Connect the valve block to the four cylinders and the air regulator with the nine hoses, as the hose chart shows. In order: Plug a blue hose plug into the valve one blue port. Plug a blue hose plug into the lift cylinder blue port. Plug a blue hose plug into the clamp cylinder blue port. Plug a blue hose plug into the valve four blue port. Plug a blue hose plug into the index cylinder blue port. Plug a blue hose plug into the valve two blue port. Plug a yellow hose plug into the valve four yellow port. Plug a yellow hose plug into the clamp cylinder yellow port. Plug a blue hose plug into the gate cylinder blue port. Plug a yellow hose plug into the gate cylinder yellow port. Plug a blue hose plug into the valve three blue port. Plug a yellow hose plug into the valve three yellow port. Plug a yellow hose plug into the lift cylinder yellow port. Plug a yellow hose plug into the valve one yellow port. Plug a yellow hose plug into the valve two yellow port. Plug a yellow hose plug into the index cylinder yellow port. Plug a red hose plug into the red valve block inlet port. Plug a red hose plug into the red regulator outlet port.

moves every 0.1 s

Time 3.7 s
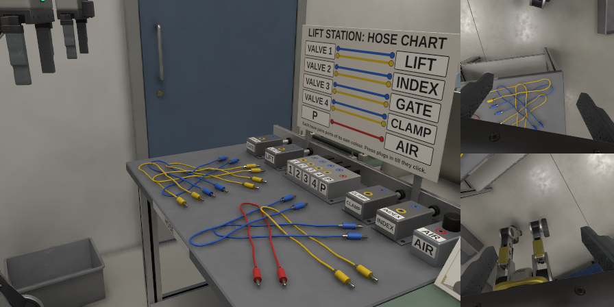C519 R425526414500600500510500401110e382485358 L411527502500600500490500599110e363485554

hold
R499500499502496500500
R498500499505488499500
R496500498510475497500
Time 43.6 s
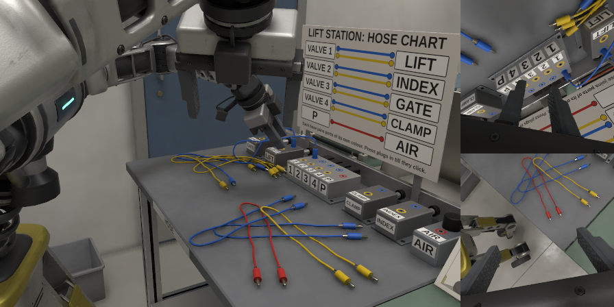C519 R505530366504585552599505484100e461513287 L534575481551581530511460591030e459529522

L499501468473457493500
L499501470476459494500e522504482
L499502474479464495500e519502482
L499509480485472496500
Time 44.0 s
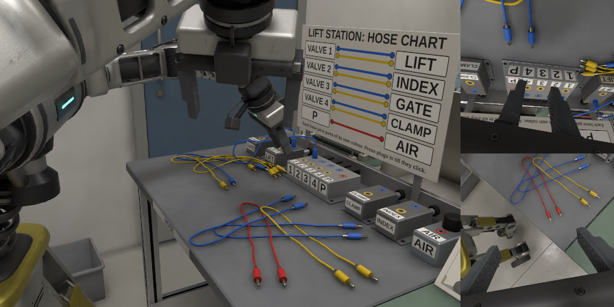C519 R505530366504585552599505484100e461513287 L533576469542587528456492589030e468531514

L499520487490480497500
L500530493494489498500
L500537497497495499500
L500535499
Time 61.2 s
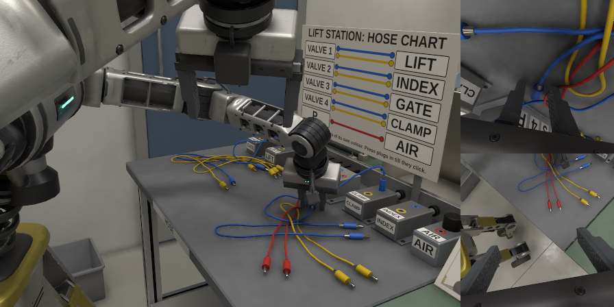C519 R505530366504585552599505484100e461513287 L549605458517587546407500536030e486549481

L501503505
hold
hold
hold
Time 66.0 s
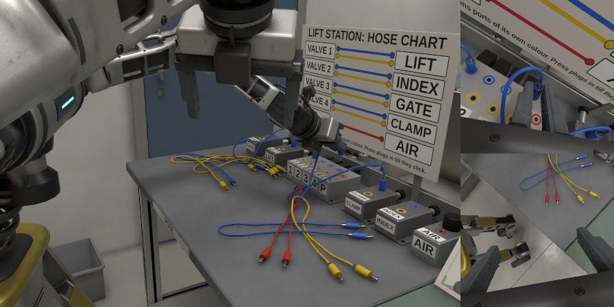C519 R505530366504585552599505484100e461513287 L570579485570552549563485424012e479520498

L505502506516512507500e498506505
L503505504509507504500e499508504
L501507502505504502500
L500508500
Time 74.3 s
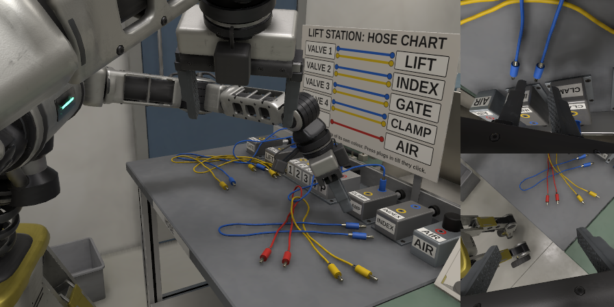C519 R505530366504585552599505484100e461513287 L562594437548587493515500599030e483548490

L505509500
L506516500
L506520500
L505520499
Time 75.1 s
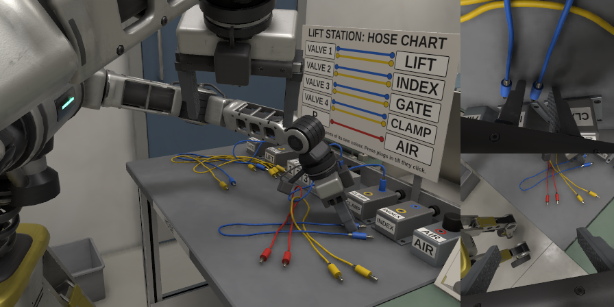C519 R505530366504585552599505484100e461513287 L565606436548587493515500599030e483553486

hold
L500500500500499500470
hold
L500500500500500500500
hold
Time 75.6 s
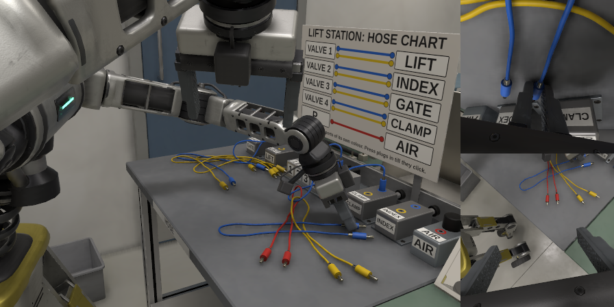C519 R505530366504585552599505484100e461513287 L565606436548587493514500599012e483553486

hold
hold
L500491500
L500482500
L500470500
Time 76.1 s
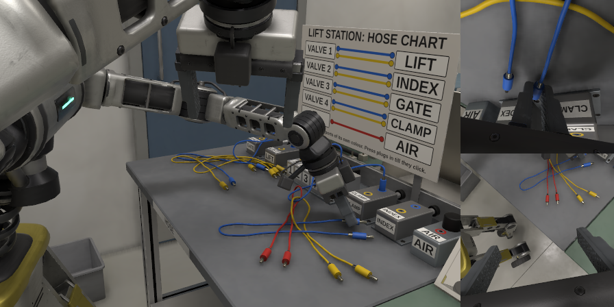C519 R505530366504585552599505484100e461513287 L565602436548587493514500599012e483552487

L500463500501501500500e503480503
L501460500503505499500e503477503
L502463500506510497500e502479503
L505474500511518495500
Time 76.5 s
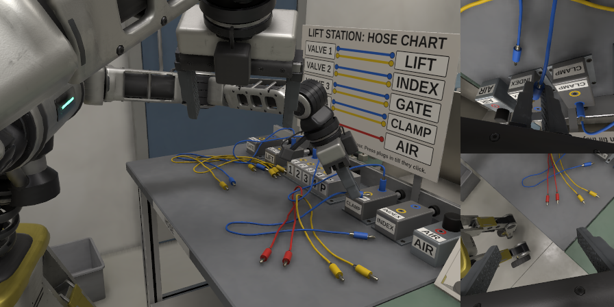C519 R505530366504585552599505484100e461513287 L565586436550586493522495597012e485543488

L509486500517526492500
L514495500523534490500
L518498500528538489500
L519499500531540488500
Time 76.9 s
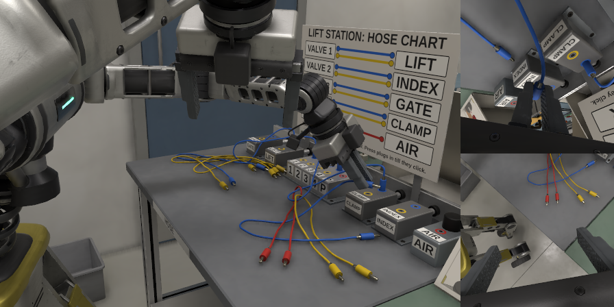C519 R505530366504585552599505484100e461513287 L571582436558581495559462571012e485540487

L520498499533540488500e501490496
L520498500534538488500
L520498500535537489500
L519498500537536489500
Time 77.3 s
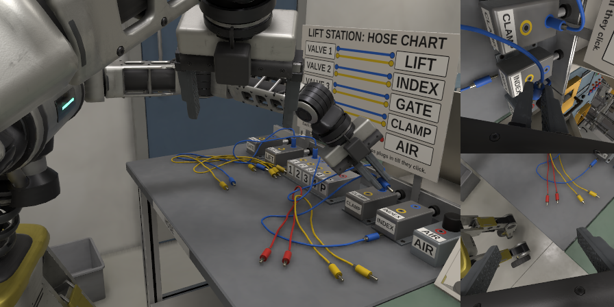C519 R505530366504585552599505484100e461513287 L580582436569572497572431503012e486537484

L519498500539535489500
L519498500540533490500
L520498500540532490500e504492486
L520498499541531490500e503491485
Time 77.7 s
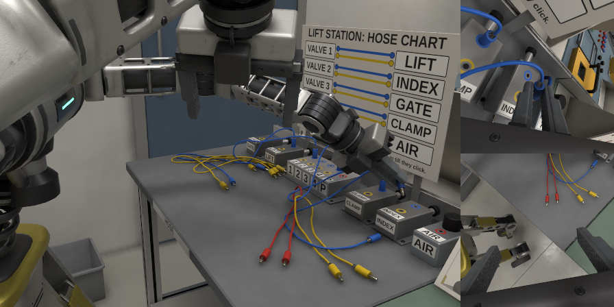C519 R505530366504585552599505484100e461513287 L588581436579562499545442432012e488534479

L519497500541529490500
L516499500538524492500
L514499500532519493500
L510501499523513495500
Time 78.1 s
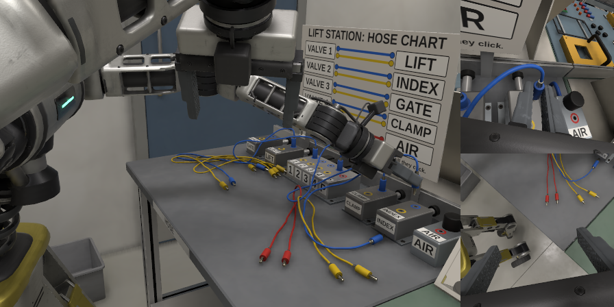C519 R505530366504585552599505484100e461513287 L595580436586552500509486401012e489533473

L506505500514508497500
L503508501507503499500
L501508500502501500500
L500508500
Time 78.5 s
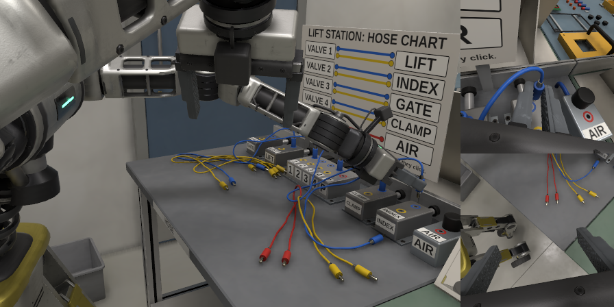C519 R505530366504585552599505484100e461513287 L597583436587549501501500400012e490534470

L500507500
L500505500
L500504500
hold
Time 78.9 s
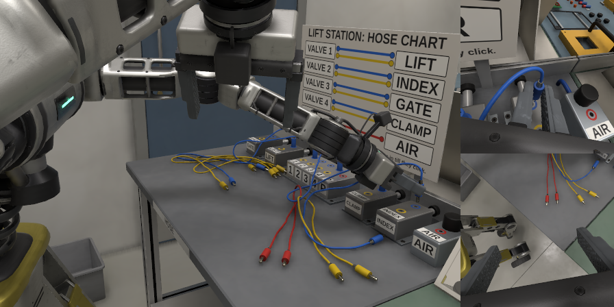C519 R505530366504585552599505484100e461513287 L597585436587549501501499400012e490536470

hold
hold
hold
L499501500500500499500
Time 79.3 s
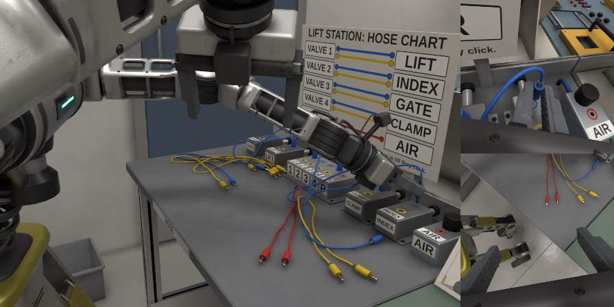C519 R505530366504585552599505484100e461513287 L597585436587549501501499400012e490536470

L499503501501500499500
L499506501501500499500
L500506501
L500506500
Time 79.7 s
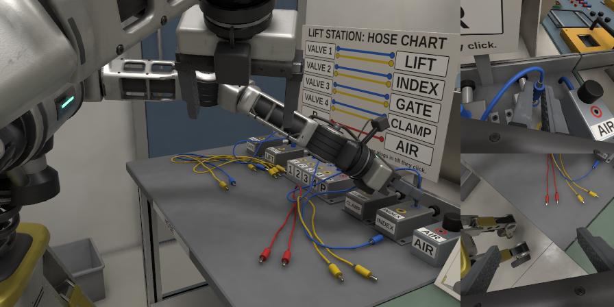C519 R505530366504585552599505484100e461513287 L597588436588548501501500400012e489537470

L500505500
L500505500
L501507500
L500508500
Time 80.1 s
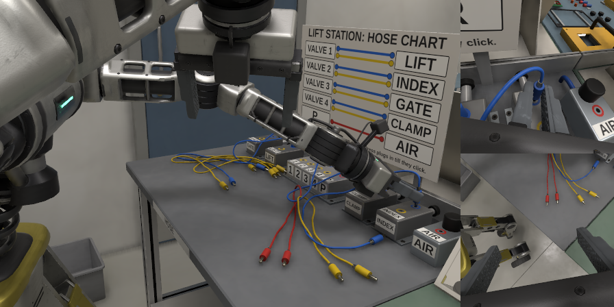C519 R505530366504585552599505484100e461513287 L597589436588548501501500400012e489539470

L500510500500500501500
L500511500500500502500
L499510500500500502500
L499512500
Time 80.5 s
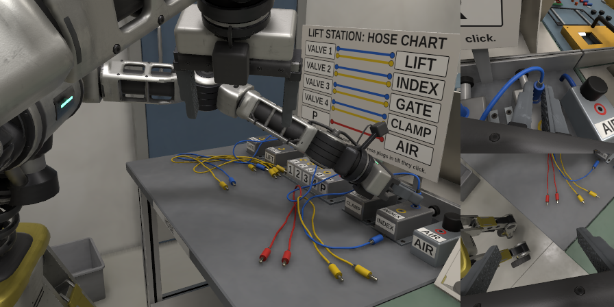C519 R505530366504585552599505484100e461513287 L597590436588548501501500400012e489540469

L499514500500500503500
L499516500
L498518500500500504500
L498518500
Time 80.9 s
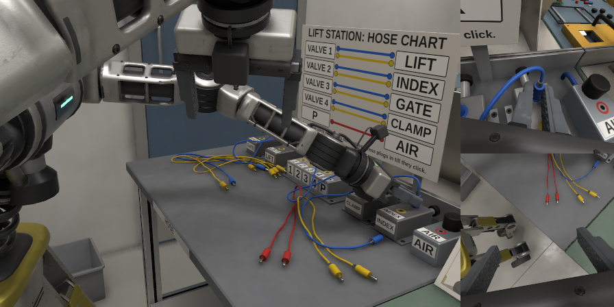C519 R505530366504585552599505484100e461513287 L597591436588548501501500400012e489541469

L497518500500500504500
L497520500500500505500
L497523500
L502502500500500500500
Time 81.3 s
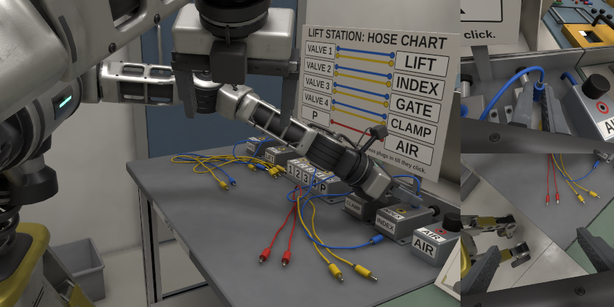C519 R504530366504585552599505484100e461513287 L597591436588547501501500400012e489541468

hold
hold
hold
hold
hold
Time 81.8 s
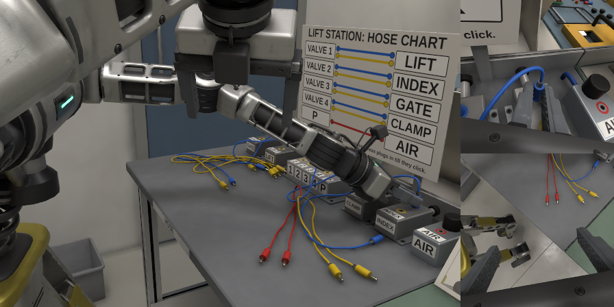C519 R505530366504585552599505484100e461513287 L597591436588548501501500400012e489541469

L501501500
hold
hold
hold
L500500500
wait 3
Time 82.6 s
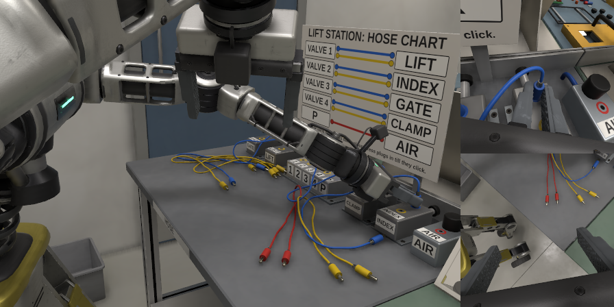C519 R505530366504585552599505484100e461513287 L597591436588548501501500400012e489540469

hold
L500500500500500500510
L500500500500500500509
hold
hold
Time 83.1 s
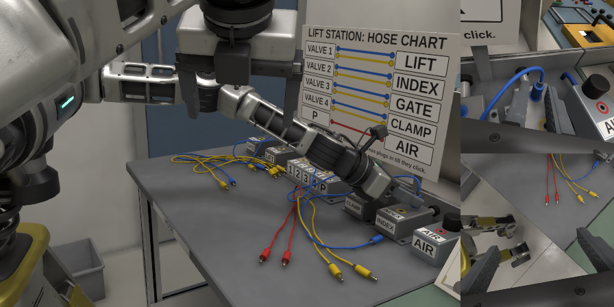C519 R505530366504585552599505484100e461513287 L597591436588548501501500400021e489540469

L498499500
L493497500
L487491500
L480482501
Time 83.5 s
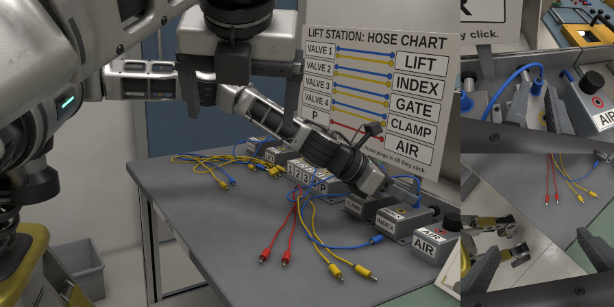C519 R505530366504585552599505484100e461513287 L593589436588548501501500400021e489538473

L475473500
L474467500
L479468499499499501500
L487474499497498501500
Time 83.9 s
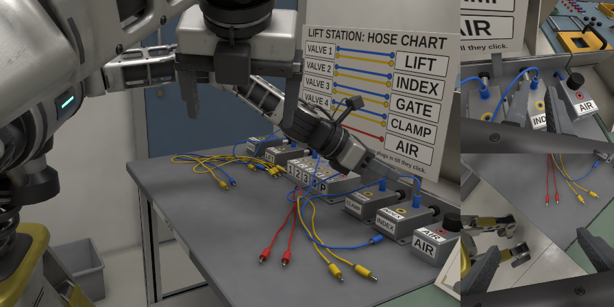C519 R505530366504585552599505484100e461513287 L583576436588548501502499400021e486527483

L494483498492495502500
L497493497485490502500
L497499496478484503509
L496502494471478503500
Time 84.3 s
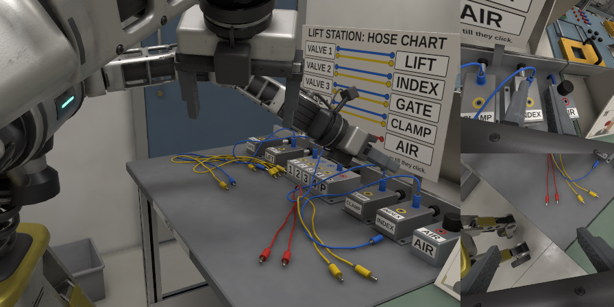C519 R505530366504585552599505484100e461513287 L581573435585552504520474406030e486527484

L496501493466473503500e504509490
L495502492462469503500
L495501492461467502500
L494502492462465501500
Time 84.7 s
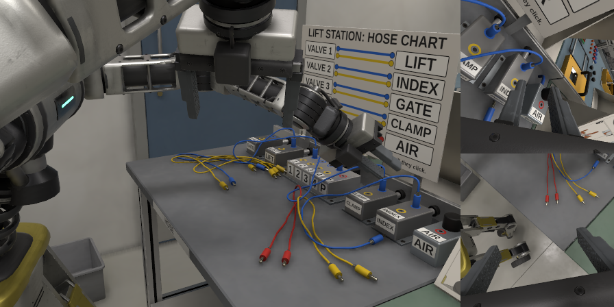C519 R505530366504585552599505484100e461513287 L579573432580559512557434451030e488532480

L494501493463464500500
L494501492463464499500
L494502492464463498500
L495502492466461497500e502508479
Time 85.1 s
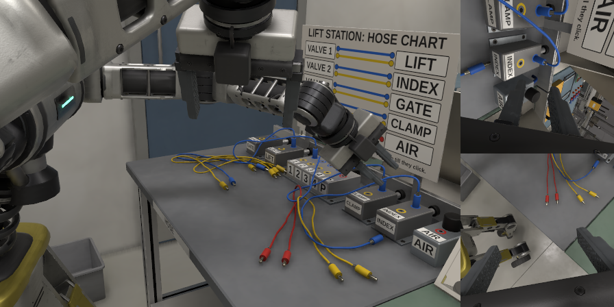C519 R505530366504585552599505484100e461513287 L576574428572567519562426525030e489538473

L495501492467460496500e502505478
L494500492468460495500
L493501492469460494500
L494501492470459493500
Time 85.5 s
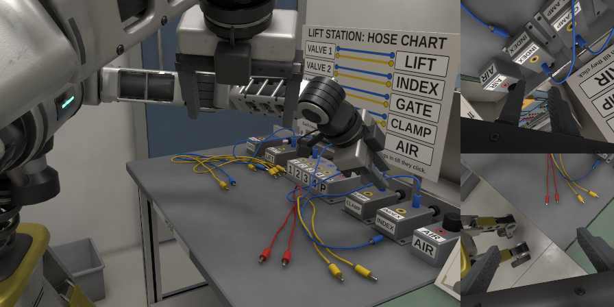C519 R505530366504585552599505484100e461513287 L574574425563573527523449583030e490541464

L494501492471458492500
L494500492473458491500
L494501493476461492500
L495501494480466492500
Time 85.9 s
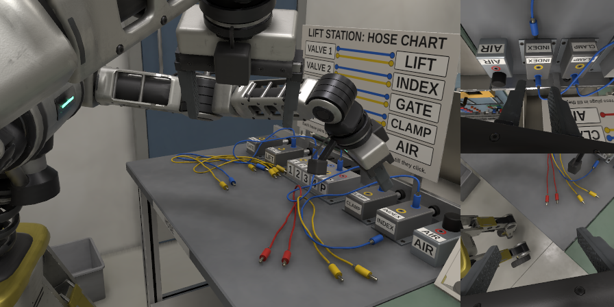C519 R505530366504585552599505484100e461513287 L571575422554577533465485592030e489542453

L496507496485474494500
L498518497490482495500
L499529498494490497500e499510495
L499537499498496499500
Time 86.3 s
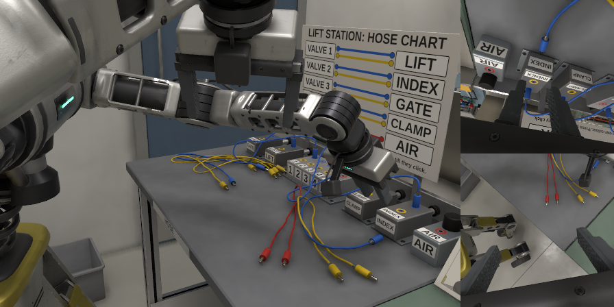C519 R505530366504585552599505484100e461513287 L570583420551579535443500582030e488545448

L500536500
L500530499500500500500
L500519499
L500508500
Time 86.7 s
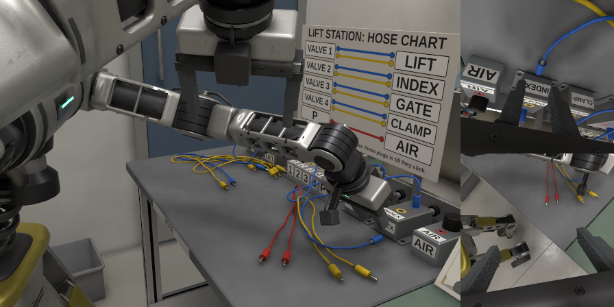C519 R505530366504585552599505484100e461513287 L570595420550579535443500582030e487550447

hold
hold
hold
L501501501
L502502502
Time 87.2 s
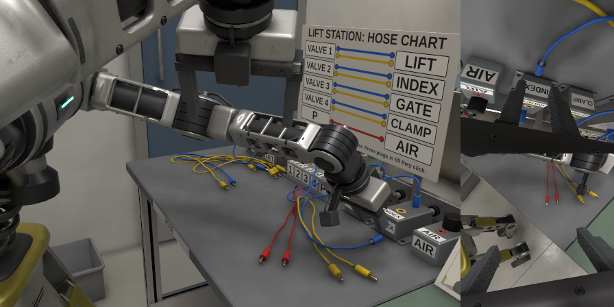C519 R505530366504585552599505484100e461513287 L571595421550579535443500582030e487551447

L504508503
L505514504
L505519504
L505519503
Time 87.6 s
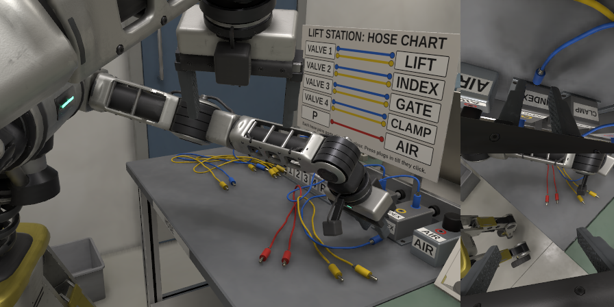C519 R505530366504585552599505484100e461513287 L573601422550579535443500582030e486552444

L503516502
L501511501
L500506500
hold
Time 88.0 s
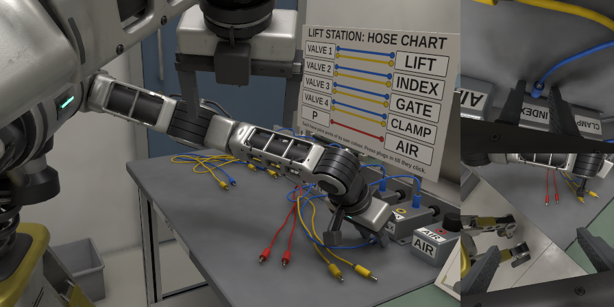C519 R505530366504585552599505484100e461513287 L573605423550579535443500582030e485553442

hold
L501500500499500500470
hold
hold
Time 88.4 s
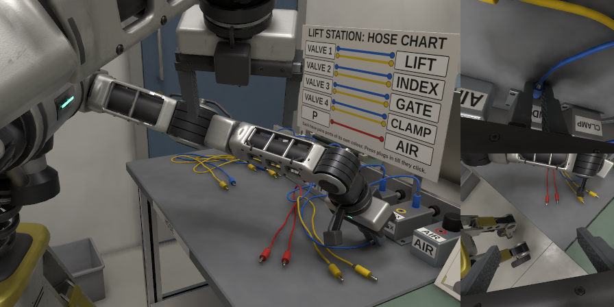C519 R505530366504585552599505484100e461513287 L573605423550579535443500582012e485553442

hold
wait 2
L500495500
L500488500
L500476500
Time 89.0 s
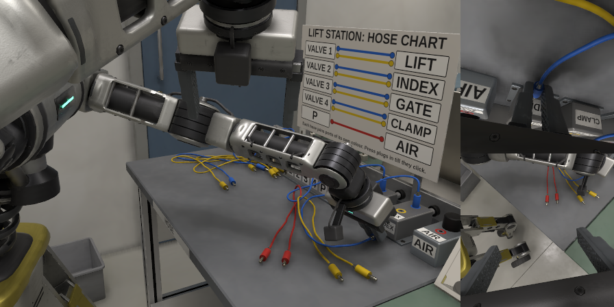C519 R505530366504585552599505484100e461513287 L573602423550579535443500582012e485552443

L500466500501501500500
L499461502503504501500
L499459504505509503500
L499459510510516506500
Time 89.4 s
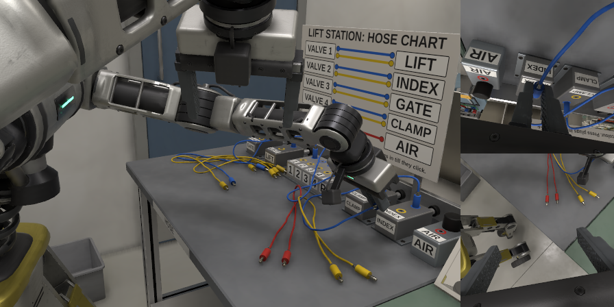C519 R505530366504585552599505484100e461513287 L573585424552579534452494587012e488547449

L498460517516524508500e506482530
L497465527521532510500e504485543
L496472536525538512500e501487551
L495484542528541513500e498490553
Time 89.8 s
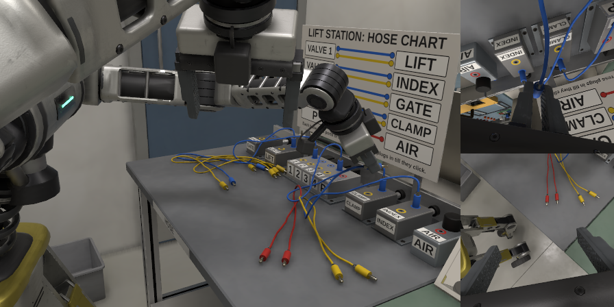C519 R505530366504585552599505484100e461513287 L572571436557576532501460592012e490541466

L495494544530541513500
L495499545531541513500
L495500545532541513500
L494500545532541512500
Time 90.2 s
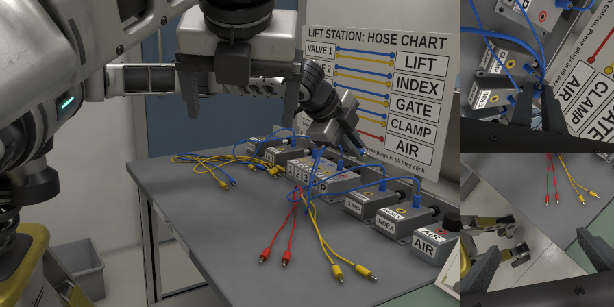C519 R505530366504585552599505484100e461513287 L569570455562572530556432547012e485538487

L494499545533540511500
L494500545534539511500e479487540
Re500500500 L495499544535539511500e477485536
L495499544535538511500e474486534
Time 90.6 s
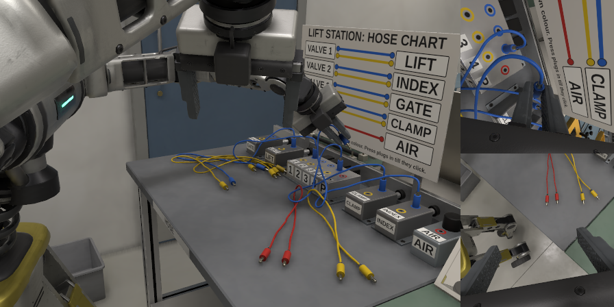C519 R505530366504585552599505484100e461513287 L567570475568568527573438472012e476533505

L494499545536538510500
L494499545536537509500
L495499543535534509500
L495500537531529508500
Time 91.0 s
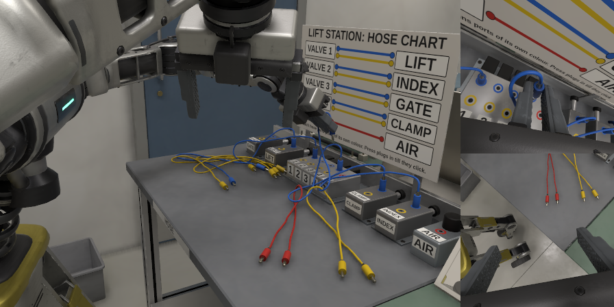C519 R505530366504585552599505484100e461513287 L565570493573564525549477416012e465529517

L496502531526524506500
L497509522518517504500
L499515513511510502500
L499521506505505501500
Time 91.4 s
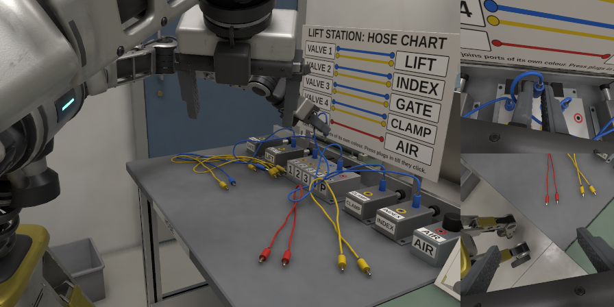C519 R505530366504585552599505484100e461513287 L564574501575562523529500404012e459529522

L500522502502502500500
L500523500
L500521499e503504498
L500516500e502504499
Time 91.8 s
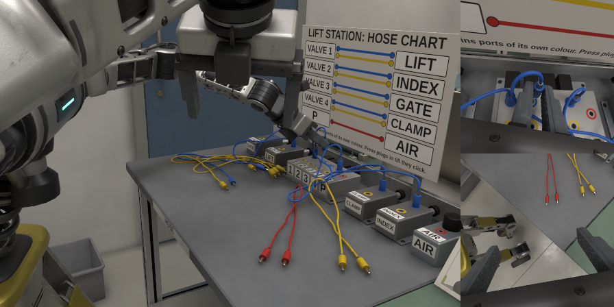C519 R505530366504585552599505484100e461513287 L563583501575562523528501404012e460533522

L500510500e502504499
hold
L500502500
hold
hold
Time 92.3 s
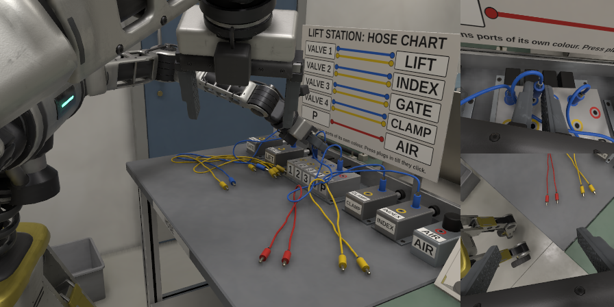C519 R505530366504585552599505484100e461513287 L563585501575562523529501404012e460534521

hold
R500500500 L500501501
L500503501
L500505501
L500506500
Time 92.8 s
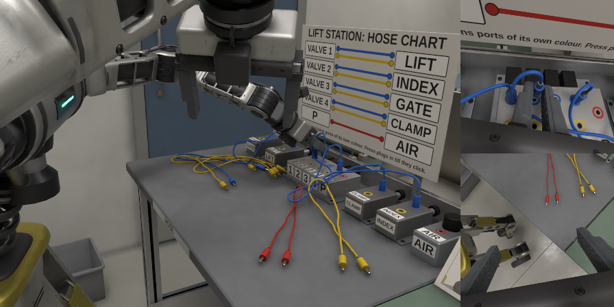C519 R505530366504585552599505484100e461513287 L563587502575562523529501404012e460534521

L500506499
L500506500
L500505500
L500508500
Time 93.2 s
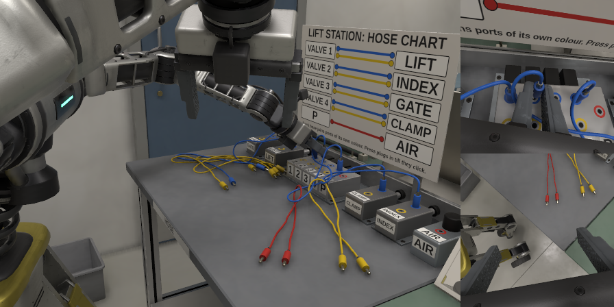C519 R505530366504585552599505484100e461513287 L563588502576561523529501404012e460535521

L499510500499500501500
L499512500499500502500
L499514500499500503500
L500512500
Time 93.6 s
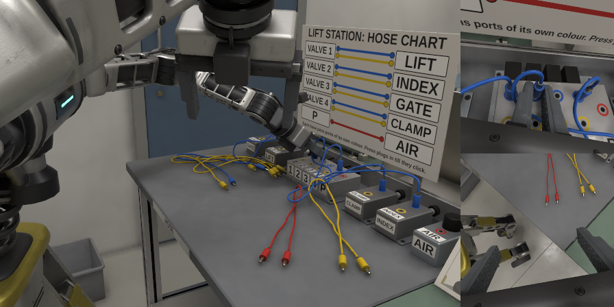C519 R505530366504585552599505484100e461513287 L563590502575562523529500404012e460536521

L499512500499500502500
L499514500499500503500
L499516500
L499517500499500504500
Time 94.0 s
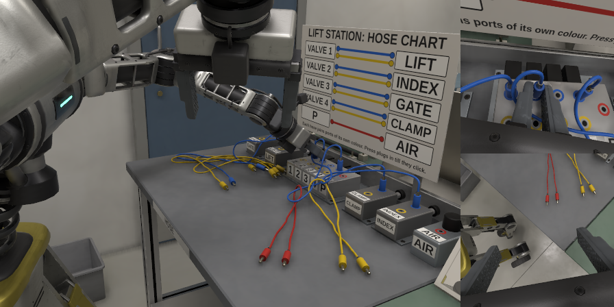C519 R505530366504585552599505484100e461513287 L563591502575562523529500404012e461536521

L498519500
L498518500499500504500
L498520500
L497522500
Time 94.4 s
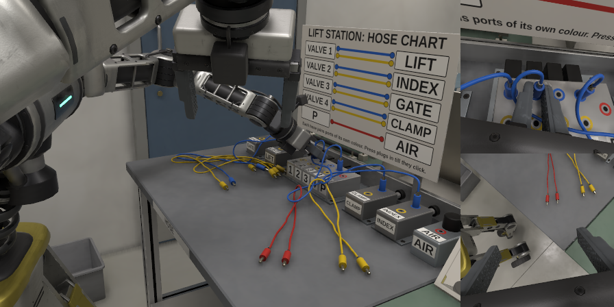C519 R504530366504585552599505484100e461513287 L563592502576561523529500404012e461537521

L502502501500500500500
hold
hold
hold
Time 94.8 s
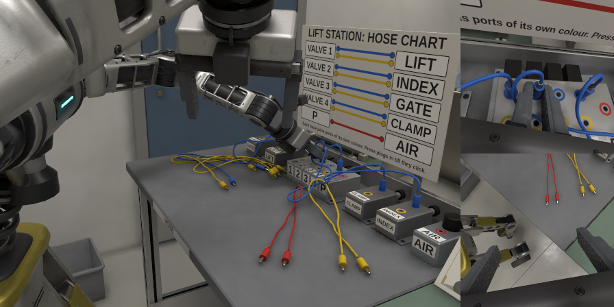C519 R505530366504585552599505484100e461513287 L563592502576561523529500404012e460537521

hold
hold
L501501500
hold
hold
hold
L500500500
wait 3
L500500500500500500510
